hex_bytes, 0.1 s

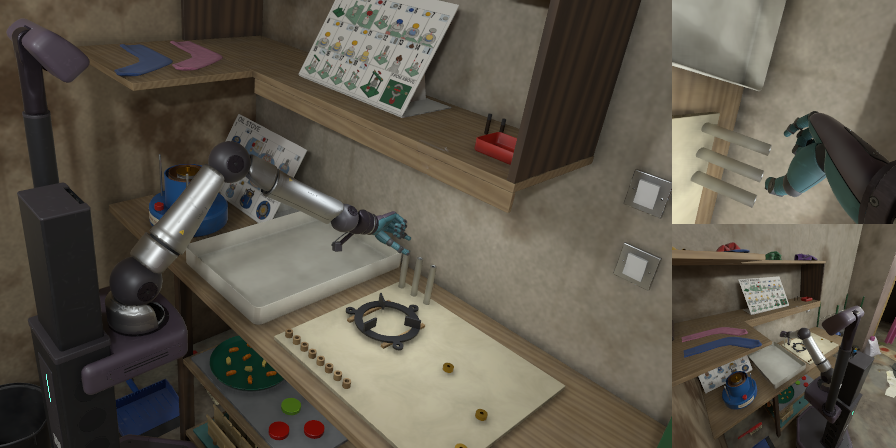R 280 849 1526, 87 47 -14, 16 0 99, 48, tips 15 4 124, 16 92 126, 7 43 75, -10 40 66, -22 39 59. Base. Camera 1008, 4 46 88, 100 -9 0

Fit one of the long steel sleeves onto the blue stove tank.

80B80B80C800800800A7B8008318008017A2800800800800800800800800800800800800800
